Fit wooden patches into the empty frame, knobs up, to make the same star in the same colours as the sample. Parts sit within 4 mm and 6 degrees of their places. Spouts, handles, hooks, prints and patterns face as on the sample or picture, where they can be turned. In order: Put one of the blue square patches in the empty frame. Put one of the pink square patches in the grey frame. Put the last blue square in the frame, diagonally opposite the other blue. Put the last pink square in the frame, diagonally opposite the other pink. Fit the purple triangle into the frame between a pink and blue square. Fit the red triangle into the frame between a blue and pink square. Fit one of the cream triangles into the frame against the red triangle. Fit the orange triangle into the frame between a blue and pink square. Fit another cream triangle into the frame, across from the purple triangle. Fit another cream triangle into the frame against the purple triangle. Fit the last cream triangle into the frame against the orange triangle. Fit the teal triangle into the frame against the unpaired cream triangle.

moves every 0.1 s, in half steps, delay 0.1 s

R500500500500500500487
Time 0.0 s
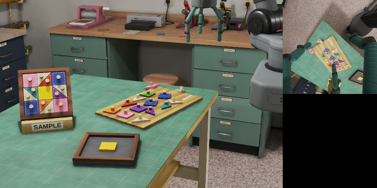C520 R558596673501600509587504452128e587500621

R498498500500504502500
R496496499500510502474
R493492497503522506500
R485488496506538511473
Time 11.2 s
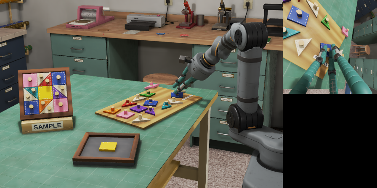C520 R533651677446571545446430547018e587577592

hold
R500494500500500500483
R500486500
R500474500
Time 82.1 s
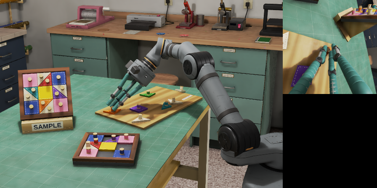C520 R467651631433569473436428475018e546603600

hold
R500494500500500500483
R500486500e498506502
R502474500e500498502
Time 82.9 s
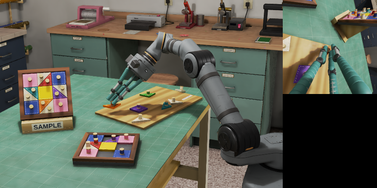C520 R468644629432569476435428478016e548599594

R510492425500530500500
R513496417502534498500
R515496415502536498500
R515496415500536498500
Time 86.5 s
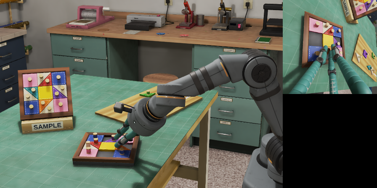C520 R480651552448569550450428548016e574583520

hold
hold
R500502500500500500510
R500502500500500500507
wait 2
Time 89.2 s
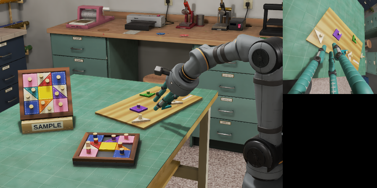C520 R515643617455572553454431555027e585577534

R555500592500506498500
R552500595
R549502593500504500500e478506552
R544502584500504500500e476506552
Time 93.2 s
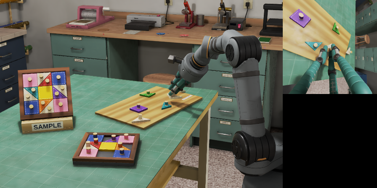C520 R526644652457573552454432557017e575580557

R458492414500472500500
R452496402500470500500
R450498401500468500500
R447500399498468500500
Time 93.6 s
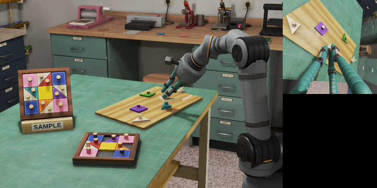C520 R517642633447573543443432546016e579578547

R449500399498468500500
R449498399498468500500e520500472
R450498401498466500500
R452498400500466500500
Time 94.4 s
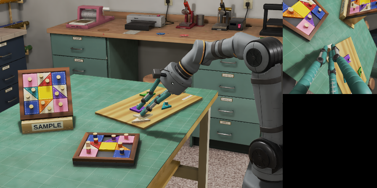C520 R495642588433573512428432514015e584578536

R449498399500466500500
R450498401500466500500
R452498400498468502500
R451498398498468502500
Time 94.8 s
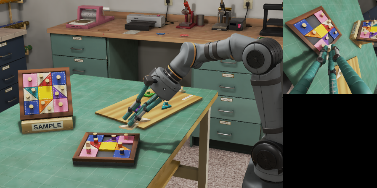C520 R485641566433574496426432496015e581578535

R452500402498470500500
R455502412500472500500
R461506423500474502500e471514499
R473506446498482502500e479514497
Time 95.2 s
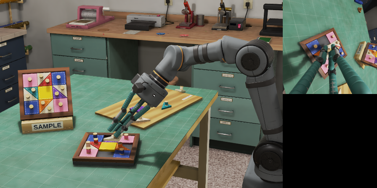C520 R475642546435574481429433480015e574580535

R485508468498490502500
R494506487
R497506496
R500504500
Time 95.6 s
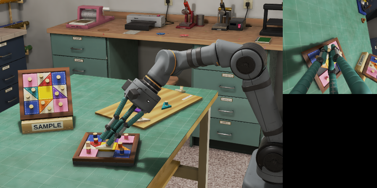C520 R472643539436573476431432475016e573582535

R500504502
hold
hold
hold
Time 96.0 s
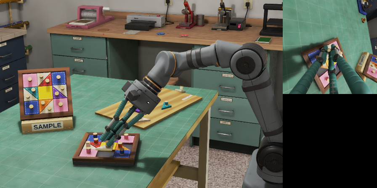C520 R472644539436573476431432475015e573582535

R500506500
R500512500500498498500
R500518500
R500520502
R500520500
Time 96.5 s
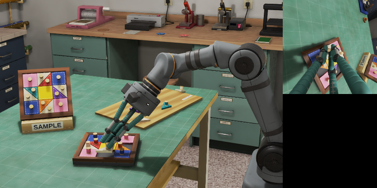C520 R472647539437574476431432475015e571582535

R500518500
R500514500
R502510500
R502508500
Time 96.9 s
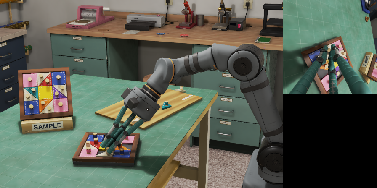C520 R472650539437574476431432475015e571583536

hold
R500502498
hold
hold
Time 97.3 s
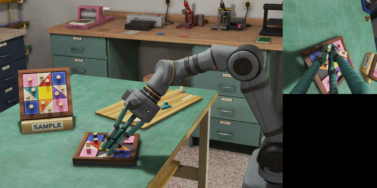C520 R472651539437574476431432475016e571583535

hold
R500500500500500500510
R500500500500500500507
hold
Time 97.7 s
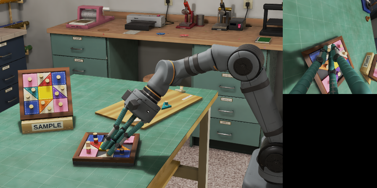C520 R472651539437574476431432475021e571583535

hold
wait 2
R500494500
R500488500
R500480502
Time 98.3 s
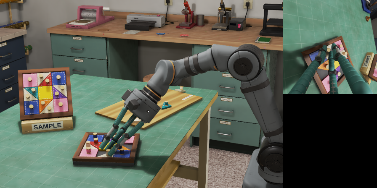C520 R472650539437574476431432475023e571582535

R503474506500504500500
R510474523500512500500
R519478540500520500504
R529488564500530500500
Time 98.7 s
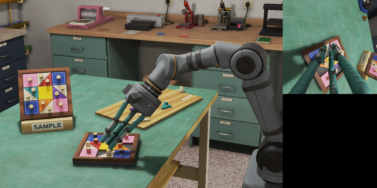C520 R473645542435574480429432479023e575581534

R535494581500538500500
R541496589500542500500
R541498593500544500500
R541500593500546500500
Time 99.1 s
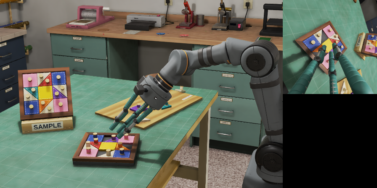C520 R480644558432573496427432497027e581579533

R542500595502546500500
R542498595502546500500
R542498595502546498500
R542500595502546498500
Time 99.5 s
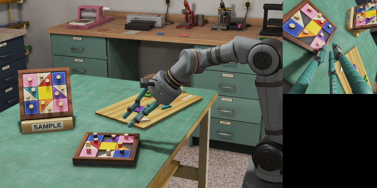C520 R490643581435573522432431525027e585578532

R539502593502544500500
R534504586500540500500
R528504576500536500500
R517506558502526500500
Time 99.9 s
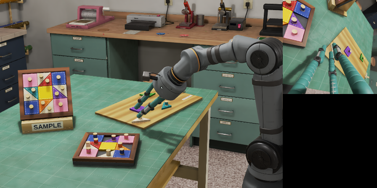C520 R498644600445573541443432545027e582578534

R508508537502516500500
R501508520
R497508509
hold
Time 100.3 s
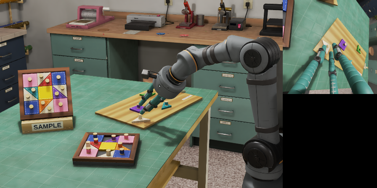C520 R499645607450573547447431550027e580578536

R498502500
hold
hold
hold
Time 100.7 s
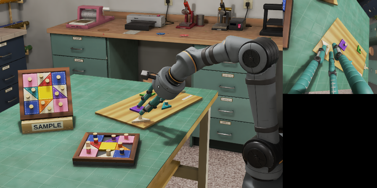C520 R499646608450573547447431550027e580578537

R496506503
R491512508
R488518512
R486520514
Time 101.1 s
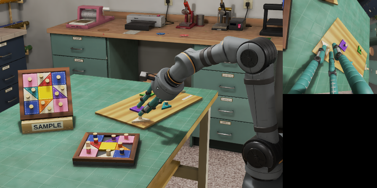C520 R497648609450573547447431550027e578578538

R488518512
R489516510
R493510507
R497506505
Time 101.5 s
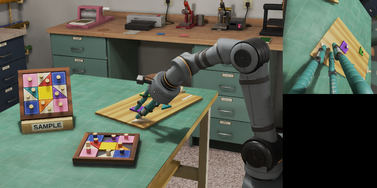C520 R495652611450573547447431550027e574579541

hold
R500500500500500498500
R500500500500500498488
hold
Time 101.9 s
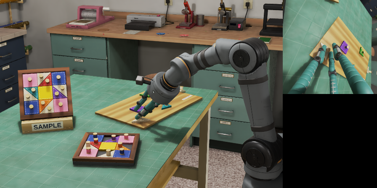C520 R495652612450573547447432550027e574579541

hold
hold
hold
hold
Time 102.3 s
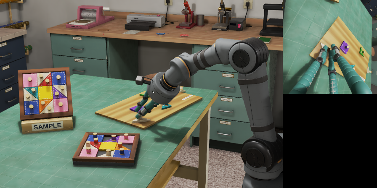C520 R495652612451573547447432550017e574579541

R500494500500500500483
R500486500
R500474498
R497464494
R487464482500494500500
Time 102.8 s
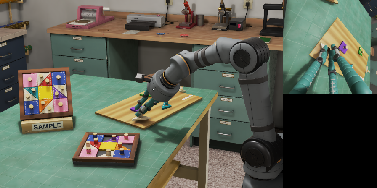C520 R495648611450573547447432550017e575579540

R476472465500488500500
R463484443500482500500
R452490429500476500500
R447494421500472502500
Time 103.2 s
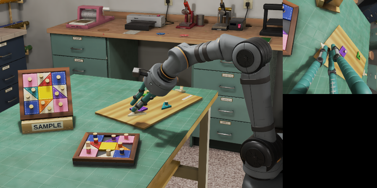C520 R489642602446573542442432544016e576578538

R444496418500472502500
R446496416500472500500
R446498417498472500500
R452502427498474500500
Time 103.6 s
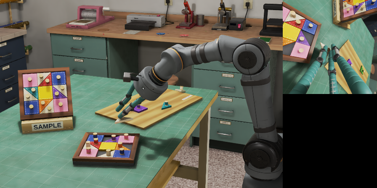C520 R477641584439573530434432531016e574579536

R460502440500478500500e485512492
R471506456498484500500e487510494
R485506472500492502500
R492508489500496502500
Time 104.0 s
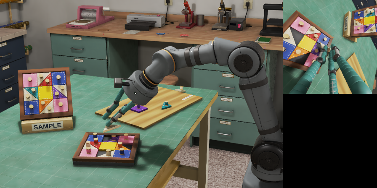C520 R469642572435573520430432522016e571580535

R497508496
hold
R500502502
hold
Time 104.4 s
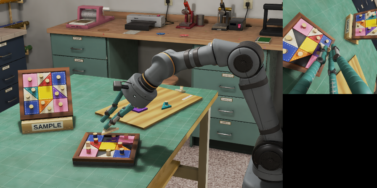C520 R469644571435573520430432521016e571580535

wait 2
R500506500
R500512500
R500518500
R500522500
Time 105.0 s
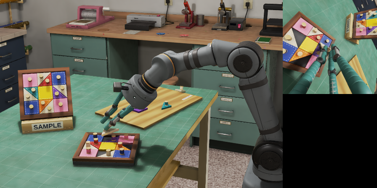C520 R469645571435573520430432521016e571581535

R500520500
R500518500500500498500
R500514500
R498510500
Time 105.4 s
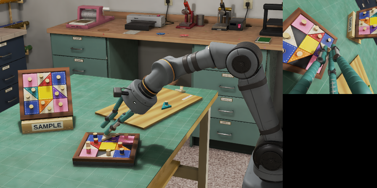C520 R469650571435574520430432521016e569581536

R498506500
R500504500
R500504502
hold
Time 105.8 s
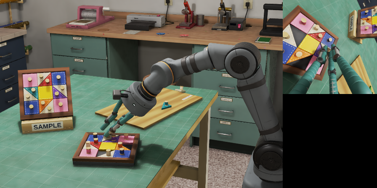C520 R468651571435574520429432521016e569581536

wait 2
R500500500
R500500500500500500510
R500500500500500500506
hold
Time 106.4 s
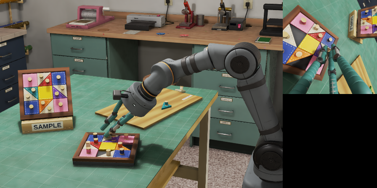C520 R468651571435574520430432521022e569581536

hold
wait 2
R500494500
R500488500
R500480502
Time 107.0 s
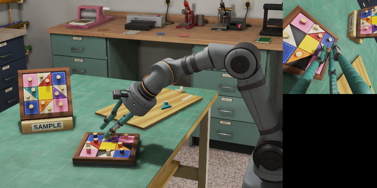C520 R468650571435574520430432521022e569581536

R503474506
R513474520498502500500
R525480541498504502504
R540488562496506503500
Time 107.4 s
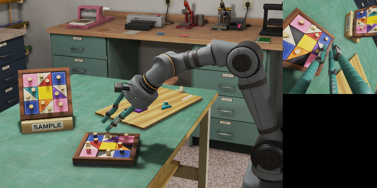C520 R471645576435573520430432523023e572580537

R551496579494508501500
R555498588494510501500
R557500592494510503500
R559502592494510503500
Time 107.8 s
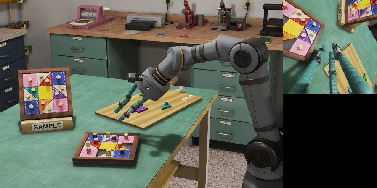C520 R481644592435573521433432529026e574579540

R561502591494510501500
R559502590494508501500
R559502590494508503500
R559502592494510503500
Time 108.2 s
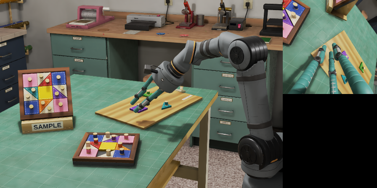C520 R496644614435572522437432538026e574579549

R559500592494510501500
R557500590494510501500
R559502590494510503500e500516561
R559502590494510503500e502520564
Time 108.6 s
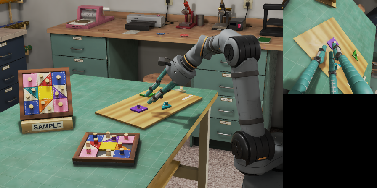C520 R508644634435572523442433546026e573581562

R559500588494510503500
R559502592494510503500
R557502590494510503500
R559502590494510503500
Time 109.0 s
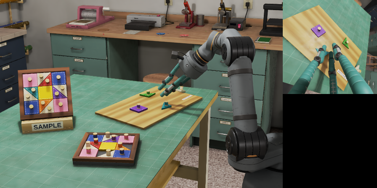C520 R521644654435572524447434553026e574585578

R559500588494510503500
R557500590494510503500
R557502590495510505500
R557502590495510505500
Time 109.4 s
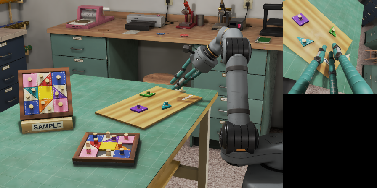C520 R534644674435572525452436560026e577591597

R555502588497508505500
R550504581496508503500e525536579
R540506571496508503500
R522508549498506502500
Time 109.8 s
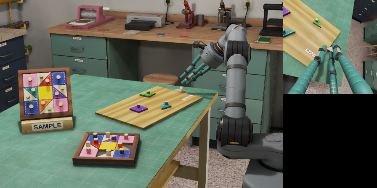C520 R544645692435572526457438565026e582598615

R509510533500504502500
R501508516
R497504507
R496502501
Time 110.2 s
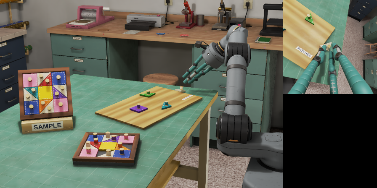C520 R545647696435571527458438566026e583600619

R498502500
hold
hold
hold
R494506503
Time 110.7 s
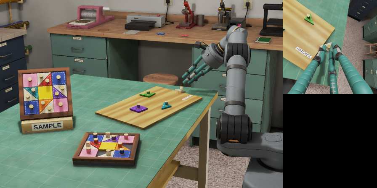C520 R545647696435571527459437566026e582600619

R491514506
R485518508498502500500
R483520509
R483518507
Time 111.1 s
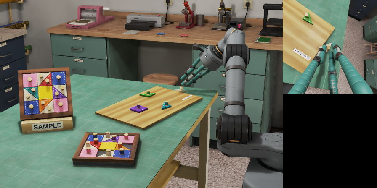C520 R542651698436571527459438567026e581601620

R485516505
R490510504
R494506503
hold
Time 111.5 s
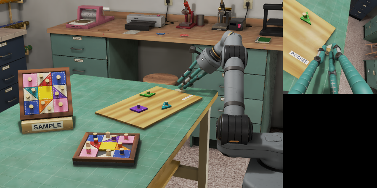C520 R540653699435571527459438567026e580603621

hold
R500500500500500500489
hold
hold
hold
